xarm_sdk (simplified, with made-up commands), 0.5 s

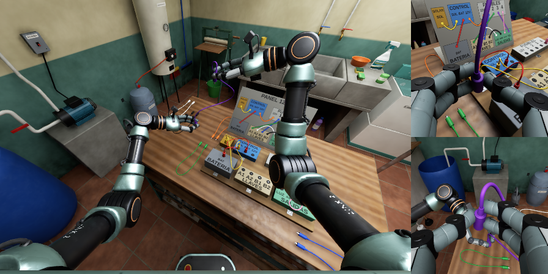R 619 -39 516, 31 87 -39, 94 -35 -5, 5, tips 0 -12 145, 12 9 146, -12 11 147. L 657 47 256, 33 -88 -35, -93 -36 2, 6, tips 0 11 145, 12 -11 146, -12 -14 146. Base. Head 0 48. Camera 135 0 746, 67 0 -74, 0 -100 0
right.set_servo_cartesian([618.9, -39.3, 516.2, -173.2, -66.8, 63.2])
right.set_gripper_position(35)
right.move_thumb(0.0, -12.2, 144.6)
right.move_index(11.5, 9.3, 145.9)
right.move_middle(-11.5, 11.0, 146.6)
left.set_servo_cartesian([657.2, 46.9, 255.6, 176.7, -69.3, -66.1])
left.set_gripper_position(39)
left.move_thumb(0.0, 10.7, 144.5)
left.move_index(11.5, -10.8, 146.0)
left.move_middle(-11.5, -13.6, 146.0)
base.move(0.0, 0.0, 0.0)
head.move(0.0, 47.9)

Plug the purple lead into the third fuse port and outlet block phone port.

right.set_servo_cartesian([635.1, -50.0, 374.0, -189.3, -66.9, 73.7])
right.set_gripper_position(0)
right.move_thumb(0.0, 5.2, 136.0)
right.move_index(11.5, -3.0, 140.4)
right.move_middle(-11.5, -4.7, 139.8)
left.set_servo_cartesian([694.2, 34.6, 302.0, 183.4, -64.3, -60.8])
left.set_gripper_position(0)
left.move_thumb(0.0, -5.2, 136.8)
left.move_index(11.5, 2.2, 139.9)
left.move_middle(-11.5, 0.1, 140.2)
base.move(0.1, 0.2, 0.0)
